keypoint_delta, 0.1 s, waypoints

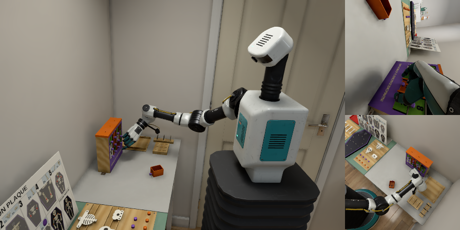R -236 739 1269, -70 71 3, -4 0 -100, 33, tips 14 14 124, 15 80 125, 6 44 74, -10 40 66, -21 39 60. Base. Camera 831, 2 39 92, 100 -5 0

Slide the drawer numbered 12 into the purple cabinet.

R510489486530523501526523512t500501500m500499500r500501500l500499500 B500499500
